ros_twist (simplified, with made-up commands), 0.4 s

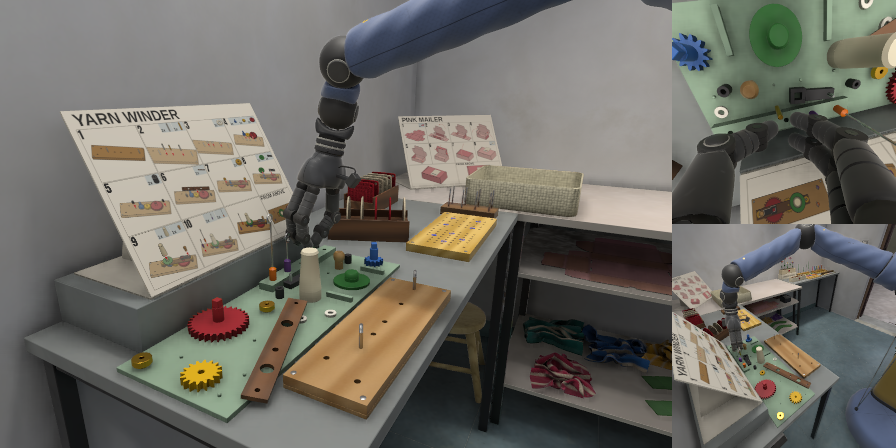R 714 -795 77, 18 15 -97, 31 93 20, 14, tips 0 -19 177, 15 17 178, -15 17 178. Base. Camera 320 -13 373, 38 -88 -29, -92 -39 0

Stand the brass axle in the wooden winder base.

twist: {linear: {x: -0.002, y: -0.002, z: -0.033}, angular: {x: 0.00, y: 0.00, z: 0.00}}
gripper: {position: 0.014}
thumb: {thumb_x: 0.000, thumb_y: 0.000, thumb_z: 0.000}
index: {index_x: 0.000, index_y: 0.000, index_z: 0.000}
middle: {middle_x: 0.000, middle_y: 0.000, middle_z: 0.000}
cmd_vel: {linear: {x: 0.000, y: 0.000}, angular: {z: 0.000}}
